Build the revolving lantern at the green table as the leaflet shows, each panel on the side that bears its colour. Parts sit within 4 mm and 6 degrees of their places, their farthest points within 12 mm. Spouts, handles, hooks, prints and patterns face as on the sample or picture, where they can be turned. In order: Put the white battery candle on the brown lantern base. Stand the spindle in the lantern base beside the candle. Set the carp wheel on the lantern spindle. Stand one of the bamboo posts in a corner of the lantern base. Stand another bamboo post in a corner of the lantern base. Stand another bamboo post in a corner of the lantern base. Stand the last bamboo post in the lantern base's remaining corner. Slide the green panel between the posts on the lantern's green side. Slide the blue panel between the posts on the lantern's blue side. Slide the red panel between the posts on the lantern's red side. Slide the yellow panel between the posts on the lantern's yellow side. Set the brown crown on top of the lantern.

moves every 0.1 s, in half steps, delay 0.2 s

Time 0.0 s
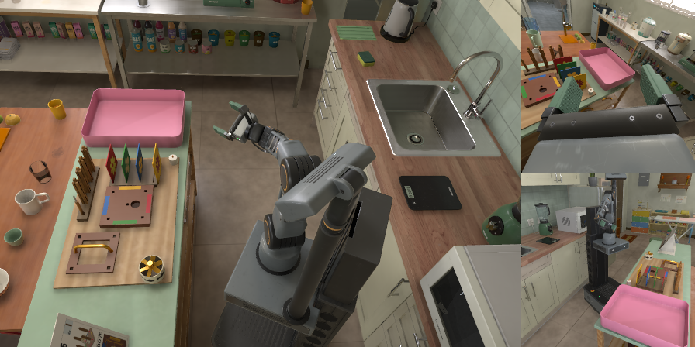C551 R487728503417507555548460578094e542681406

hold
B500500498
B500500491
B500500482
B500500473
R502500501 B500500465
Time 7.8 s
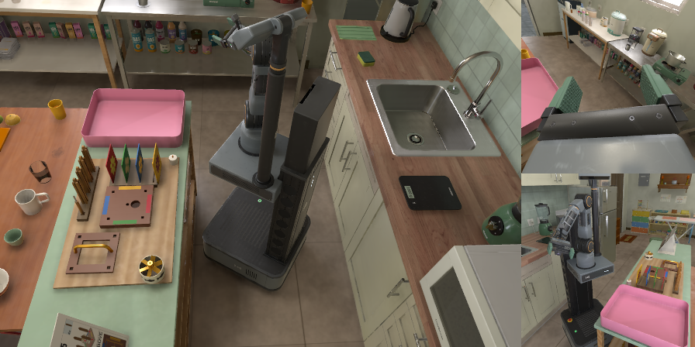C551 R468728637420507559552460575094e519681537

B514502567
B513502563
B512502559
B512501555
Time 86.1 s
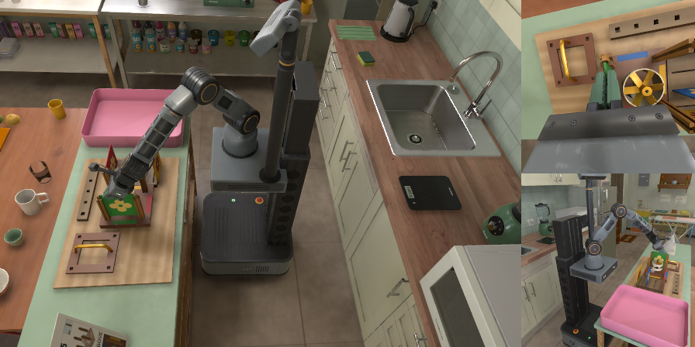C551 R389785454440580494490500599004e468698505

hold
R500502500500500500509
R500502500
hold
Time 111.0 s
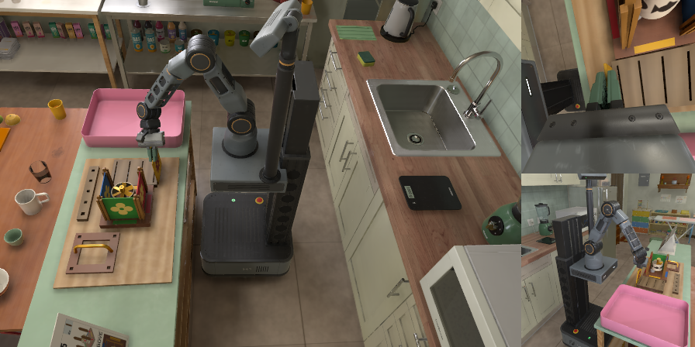C551 R418795507508579440400505494003e466690538

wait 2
R500480500
R500460500499500502500
R498450499499506508500
R494450498498514512500
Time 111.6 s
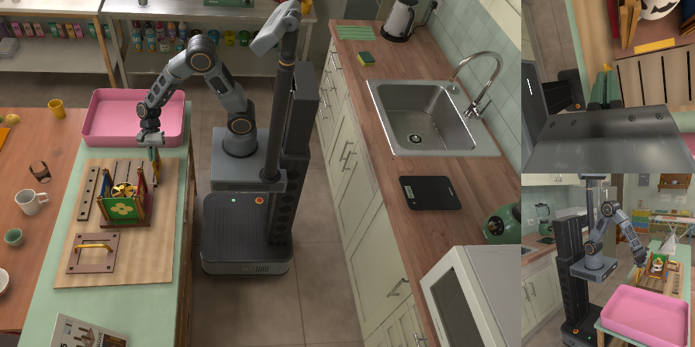C551 R418792507508579440400505494003e469688539

R491456496497522518500
R486464497497528520500
R485466494497530520500
R482466491497530520500
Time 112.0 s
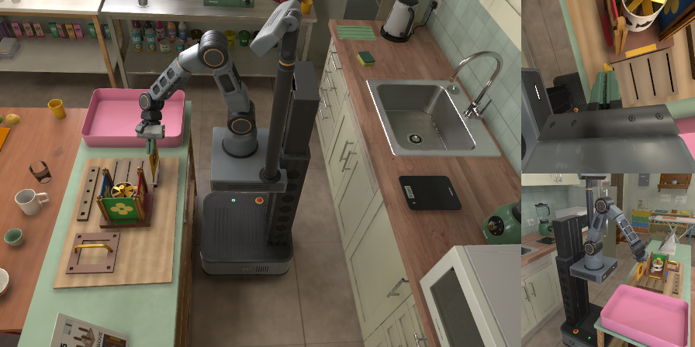C551 R417783506495579439400496503003e479685539

R480466490497532520500
R478466490497532520500
R475466486497532518500
R472466483496534516500
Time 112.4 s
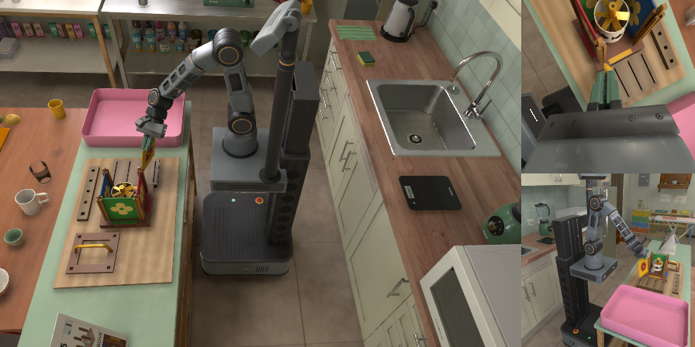C551 R413776504468574441406481527003e490682539

R469464480497534514500
R469464480496536511500
R469464480495536509500
R469464480495536507500
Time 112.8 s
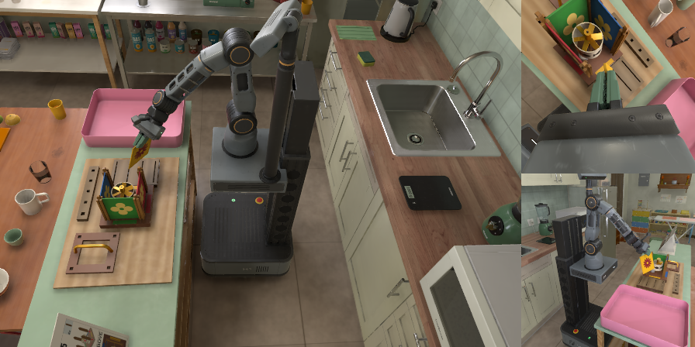C551 R407768501445568451419471550003e498681539

R469464480495536502500
R471464481492536499500
R471466481491536495500
R473468481492536493500
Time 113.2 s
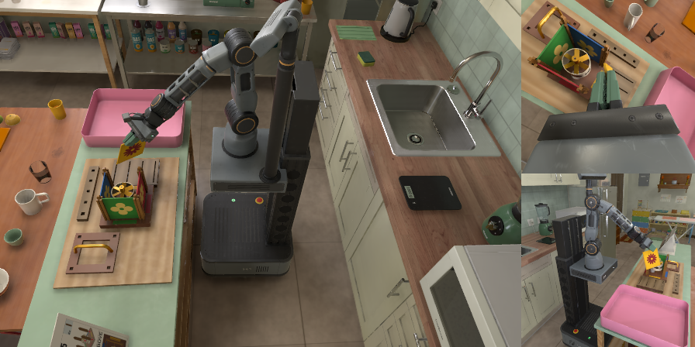C551 R400760496431563466437470572003e499681538

R475470482491534490500
R477470483488532487500
R478472483486532486500
R479472481487530484500
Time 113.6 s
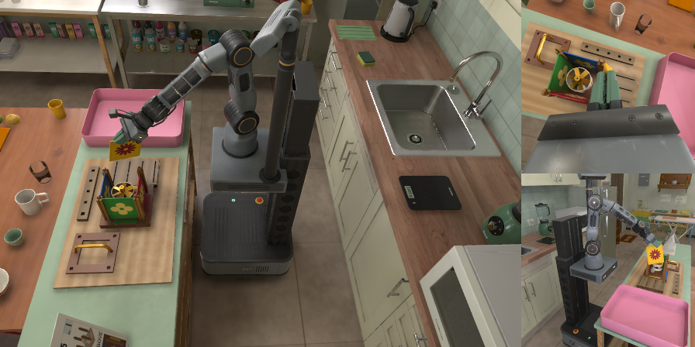C551 R394753492427565481458478588003e496681536

R479474481487528482500
R480478484486526482500
R482492485487522482500
R486506486493514485500
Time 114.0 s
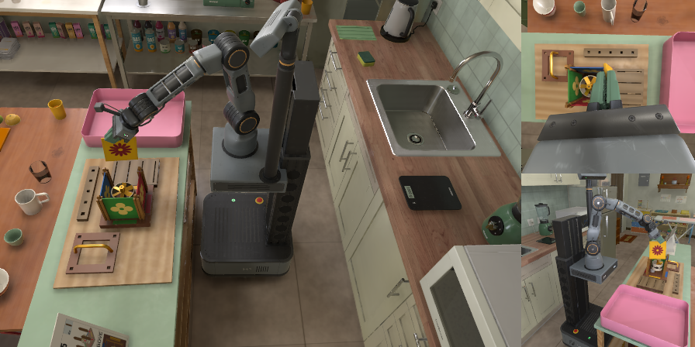C551 R389747488433574492481494598003e489683532

R491514490496506492500
R497516497499502497500
hold
R499504502
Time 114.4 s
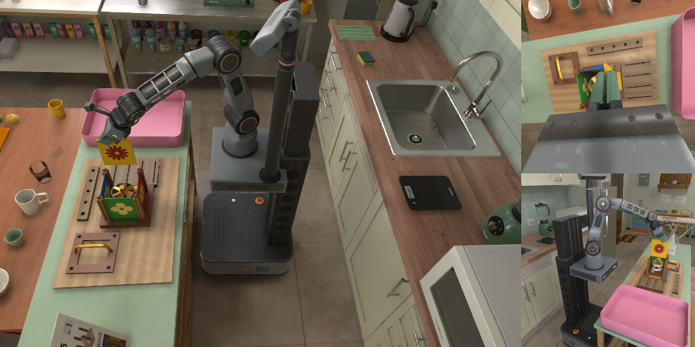C551 R386748485440580494490500599003e485684529

hold
hold
hold
hold
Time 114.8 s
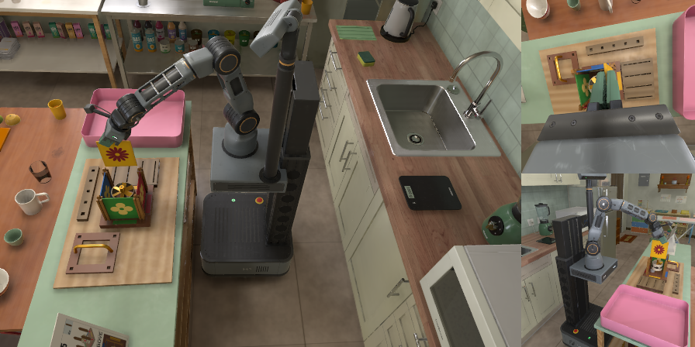C551 R386749485440580494490500599003e484684529

hold
R500502500500500500509
R500506500
R500512500
R500518500
R500522500
R500524500500500500509
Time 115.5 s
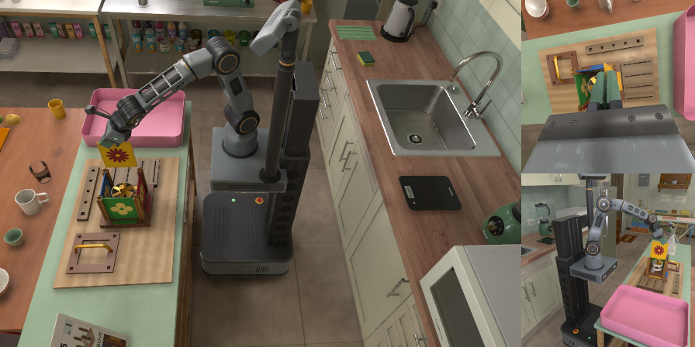C551 R386752485440580494490500599003e484684529

R499522502
R499520502
R500512500500500500509
hold
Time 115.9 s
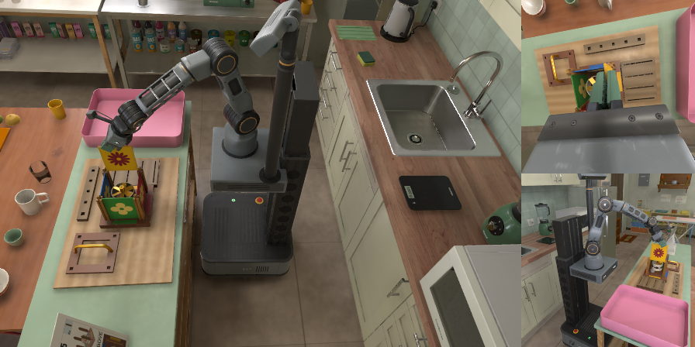C551 R386756486440580494490500599003e483684528

hold
hold
R500520500
R500542500
R500562500
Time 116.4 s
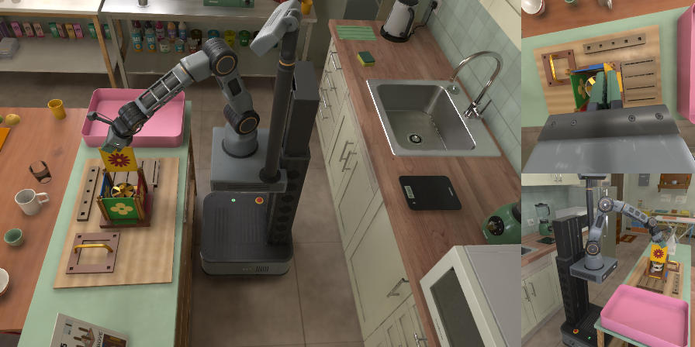C551 R386757485440580494490500599004e482685527

R500572500
R500578500
R500578500
R502572501
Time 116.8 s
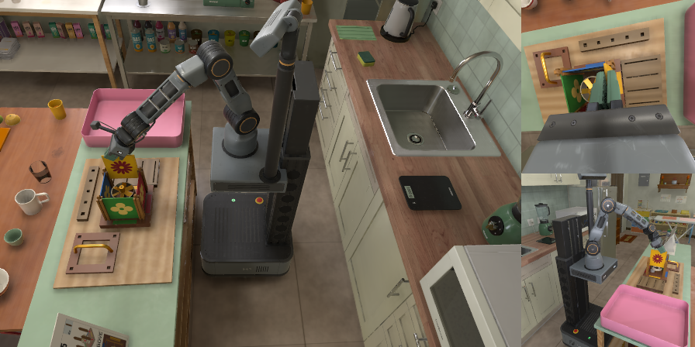C551 R386772485440580494490500599004e476688524

R502562501
R500546500
R500530500
R502514501
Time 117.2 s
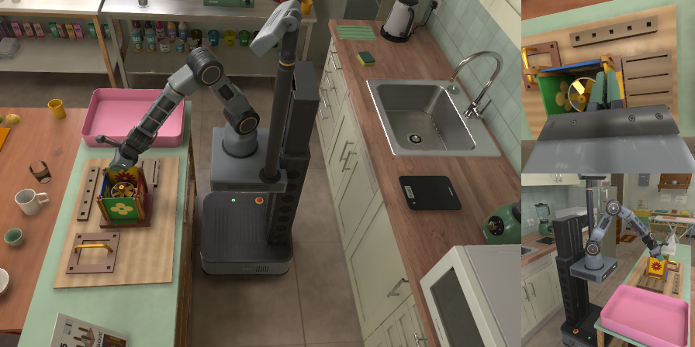C551 R386785485440580494489500599004e470691521

hold
R501502503500500500509
hold
hold
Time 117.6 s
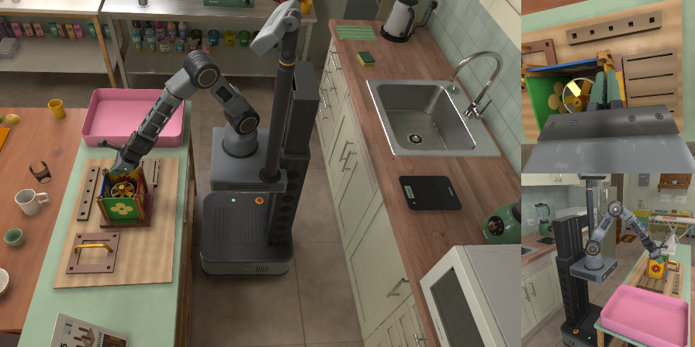C551 R386789485440580493489500599004e468692520

R500502500
hold
hold
R500502500500500500514
hold
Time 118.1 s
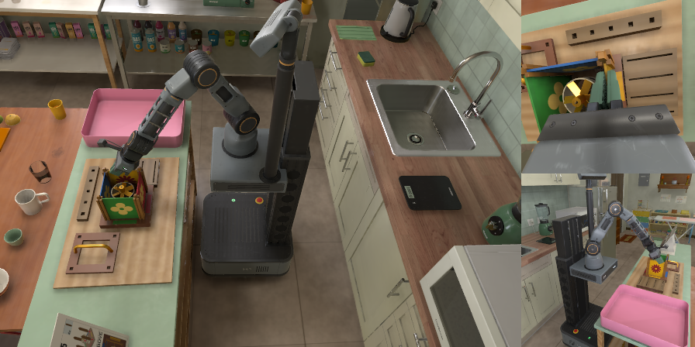C551 R386789485440580493489500599004e468692519

hold
hold
hold
hold
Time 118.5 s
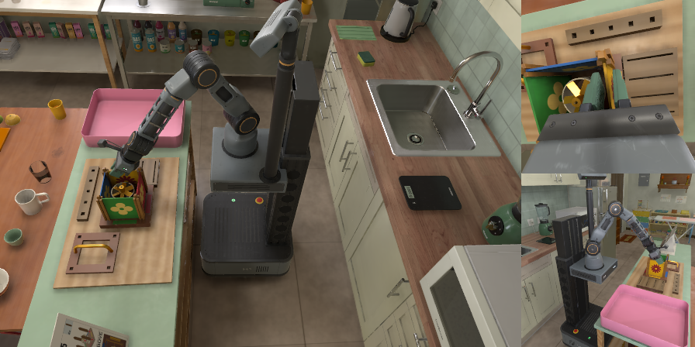C551 R386789485440580493489500599018e468692519

hold
R499482502
R500460500500500500520
R500436496
R496426483
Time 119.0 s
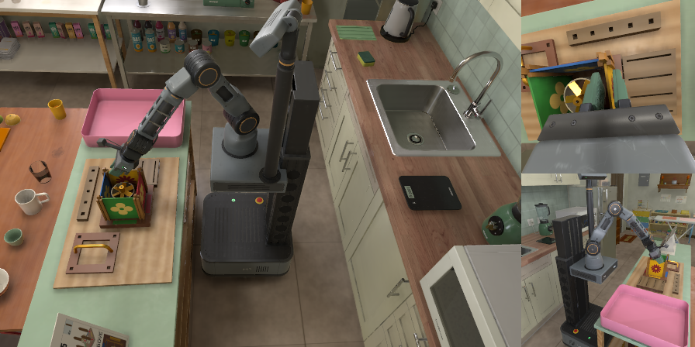C551 R386787485440580493489500599018e469691520

R490438453499502502500
R484462423
R478488406501500503500
R477502402500500504500
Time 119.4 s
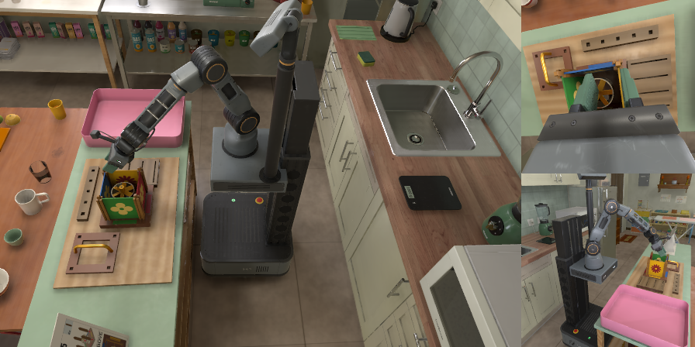C551 R384772476439579494490500600038e473690519

R477506402500502506500
R477506402
R478508400499500504500
R479512402499500504500
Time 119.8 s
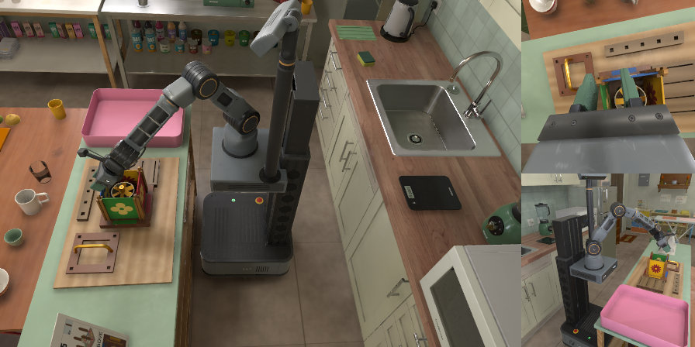C551 R379773454437577495491499600038e466698507

R480520405499500504500
R479532409498500506500
R482552418
R486568430500500504500
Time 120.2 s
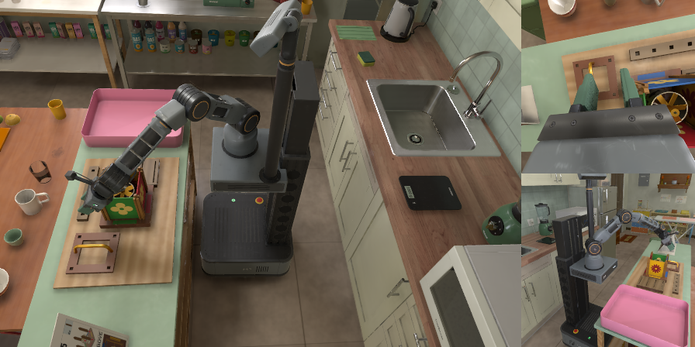C551 R374777432434575495492500600038e460712493

R487582450500502506500
R491588467
R496580483
R498562495
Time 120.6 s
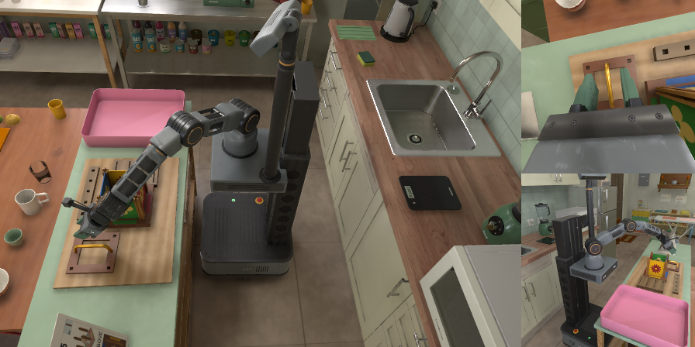C551 R371794420432573495493500600038e456731483

R498540499
R499522502
R499508502499500502500
R500502500
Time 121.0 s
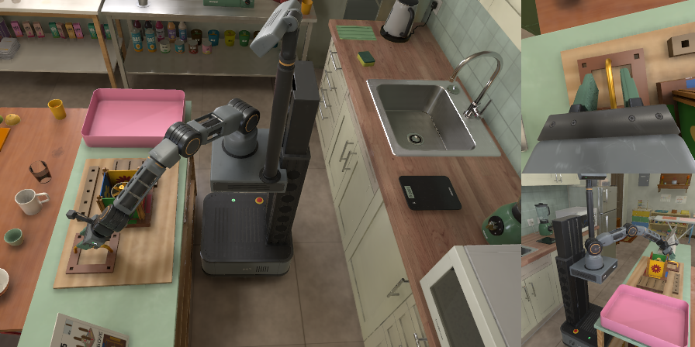C551 R371804419432573495493500600038e455736482

hold
hold
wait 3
R500516500
R500532500500500500485
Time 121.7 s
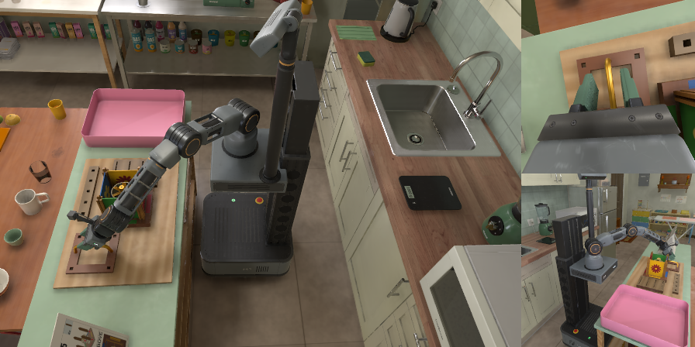C551 R371805419432573495493500600038e455737482

R500536500
R500530500
R500518500
hold
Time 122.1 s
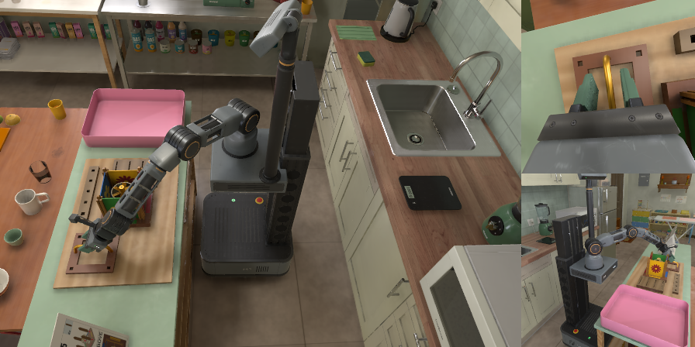C551 R371811419432573495493500600030e454741481

hold
R499498502500500500477
hold
hold
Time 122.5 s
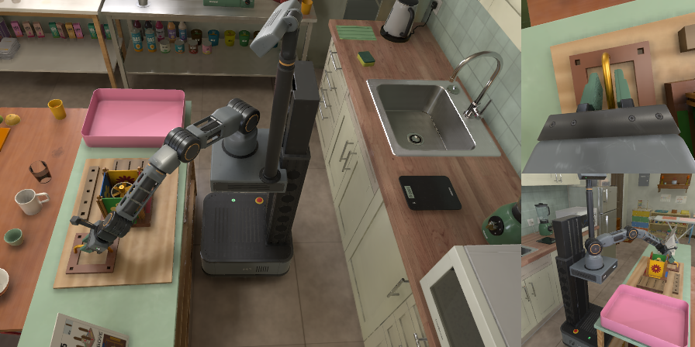C551 R371812419432573495493500600018e454742481

R500500500
hold
hold
R500480500500498500500
R500458500499494504500
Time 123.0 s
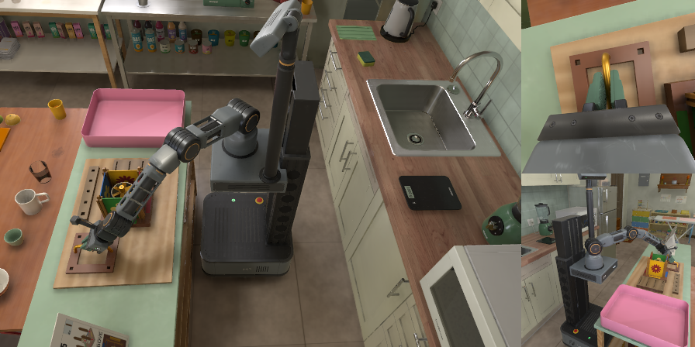C551 R371812419432573495493500600011e454742481

R499440497497484507500
R498434495498474510500
R498432495498470512500
R500432496495468513500
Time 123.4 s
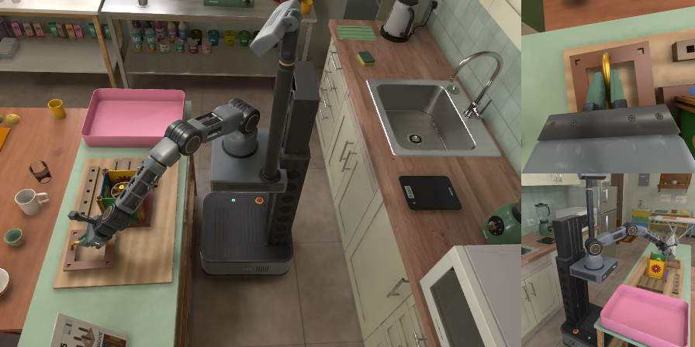C551 R371801418429569486481501598011e455731484

R500432496495466513500
R500434496497466514500
R500434496497468514500
R500434494495468513500
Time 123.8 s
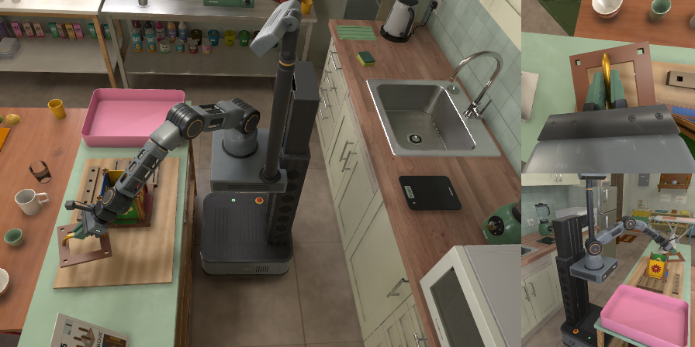C551 R371786417429561465456500590011e457719490

R500434494495466513500
R501434498495466513500
R503432503497468514500
R507432511500468513500
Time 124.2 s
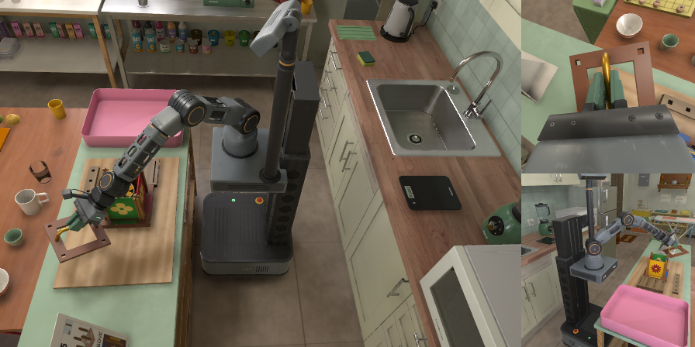C551 R371772416435552446435497576011e459711497

R514438525500466511500
R521450542504466508500
R526466555509466505500
R531484565512466502500
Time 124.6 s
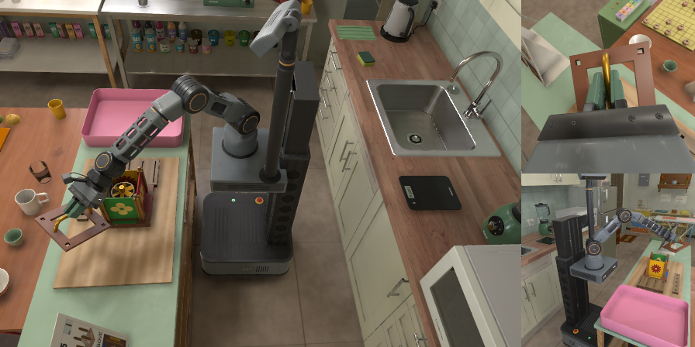C551 R374758422446548430418491557011e461702506

R533498570513466499500
R535506573512466496500
R535510573513468494500
R533510572515468493500
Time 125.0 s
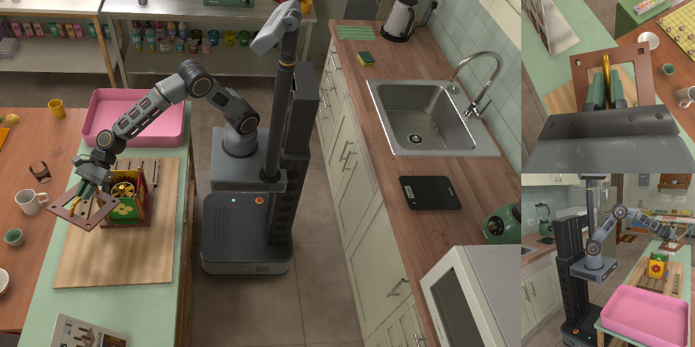C551 R382757437466555424406487532011e464696516

R533510572516468491500
R535510573516468491500
R535508573516468491500
R532510570515472489500
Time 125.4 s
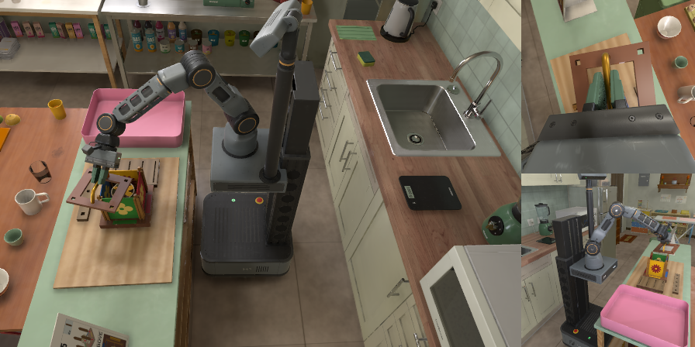C551 R390759453488565425401490507011e465693523

R526524557513480488500
R519534539511488487500
R509530521
R502520507
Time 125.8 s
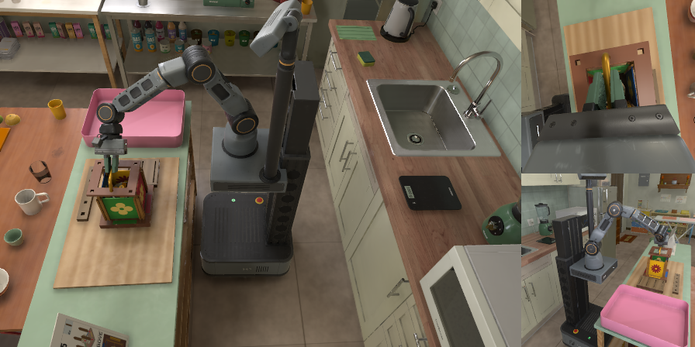C551 R396764466506572431400499490011e464692526

hold
R498502499
hold
hold
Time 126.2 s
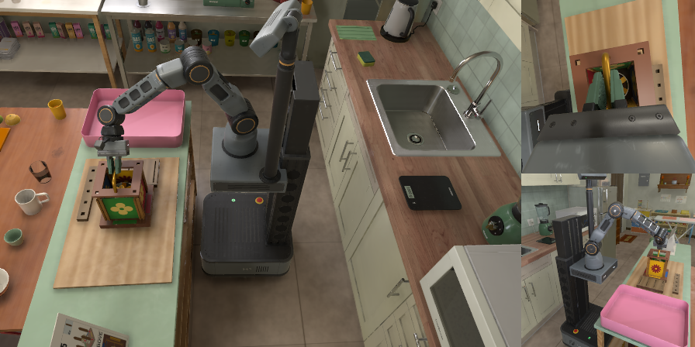C551 R396767467507573432401500490011e463693526

R500500500
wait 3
R502502501
R502504501
R500510500
R500516500
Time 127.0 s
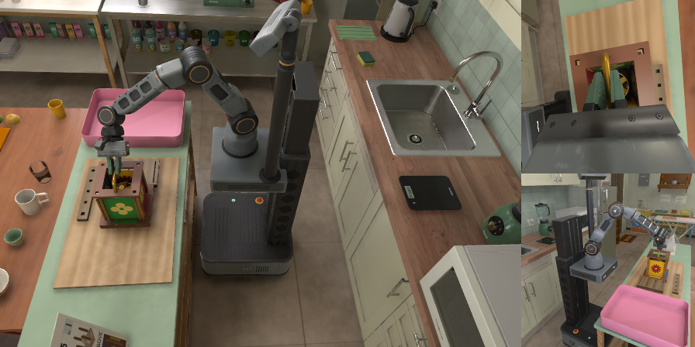C551 R396767467507573432400500490011e463693526

R500522500
R500524500
R500526500
R501530498
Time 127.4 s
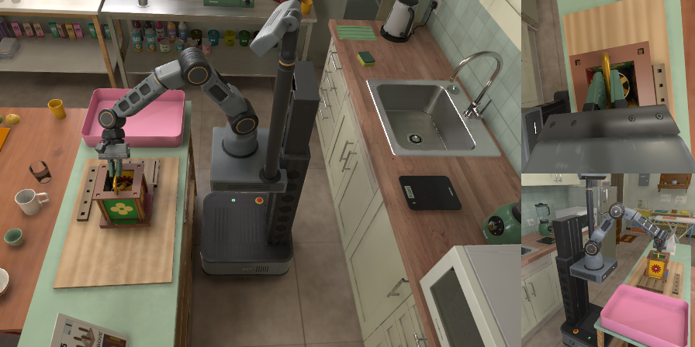C551 R396771466507573432400500490011e461694525

R503520497
hold
hold
R504510501
R504504501501502498515
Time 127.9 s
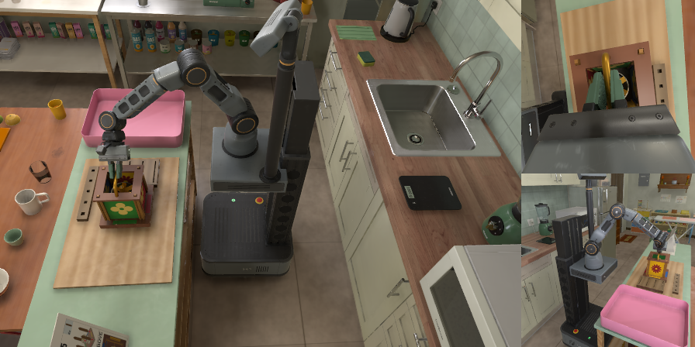C551 R396773466507573432401499489011e460695525

R504502501
hold
hold
hold
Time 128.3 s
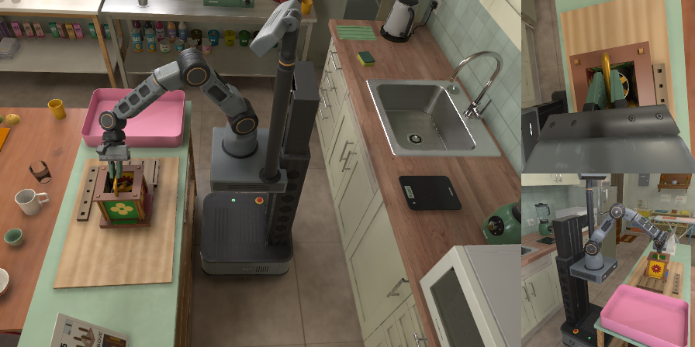C551 R396773467506573432401499490014e461695525

hold
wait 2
R500480500500500500540
R503456503500500500540
R515432510500500500540
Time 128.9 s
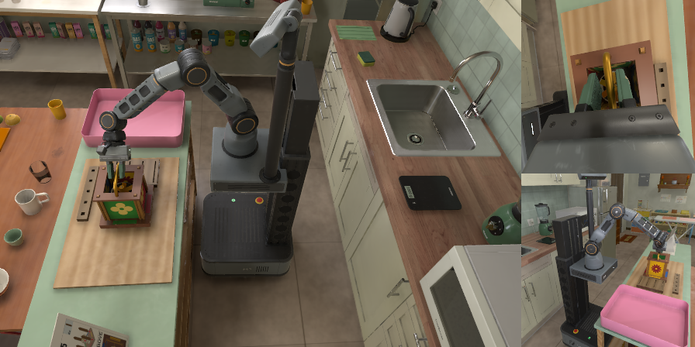C551 R396773467507573432400500490026e462694525

R531420520500500500540
R549422534500500500540
R558434539500500500540
R550452532500498500540
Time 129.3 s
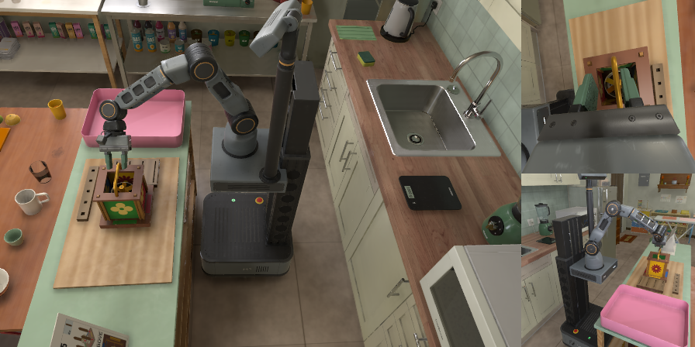C551 R401757470506573432400500490048e473687530

R535470522501498498532
R515486510
hold
hold
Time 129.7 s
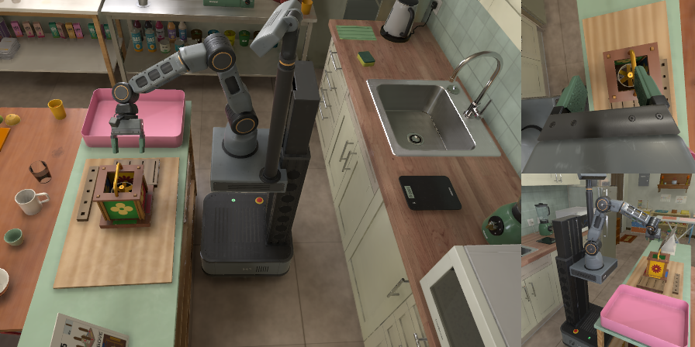C551 R411748476507573432401500490085e483684534

hold
hold
hold
hold
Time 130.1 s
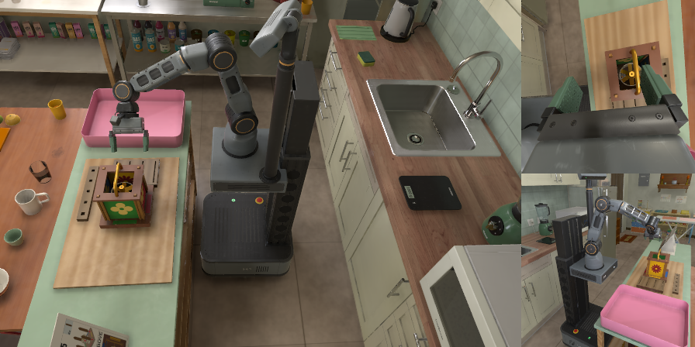C551 R411748476507573432401500490094e482684534

hold
hold
hold
hold
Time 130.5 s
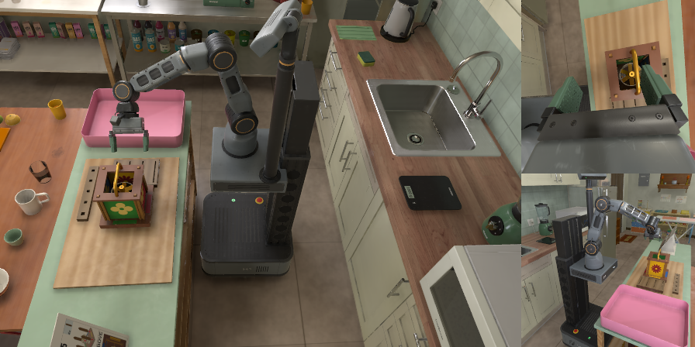C551 R411748476507573432401500490094e482684534

hold
hold
hold
hold
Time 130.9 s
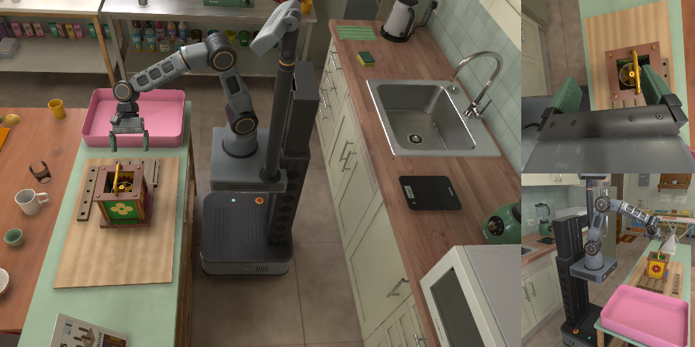C551 R411748476507573432401500490094e482684534

done
